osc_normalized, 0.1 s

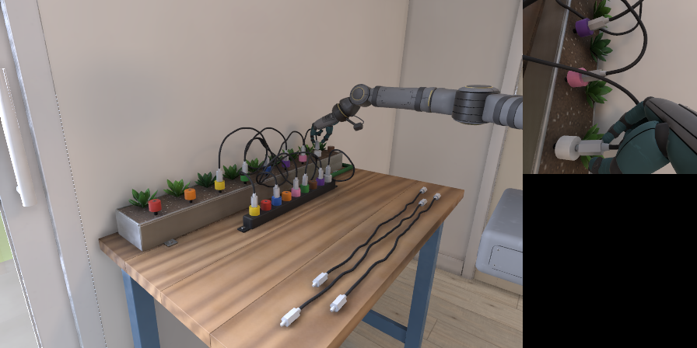R 727 -175 132, 40 -34 -85, 72 69 6, 11, tips 12 24 104, 13 57 106, 5 37 61. Base. Camera 128 773 354, 65 -70 -30, -73 -68 -1

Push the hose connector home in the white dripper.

[0.000, 0.000, 0.000, 0.000, 0.000, 0.000, 0.76, 0.000, 0.000, 0.000, 0.000, 0.000, 0.000, 0.000, -0.008, 0.009, 0.000, 0.000, 0.000]
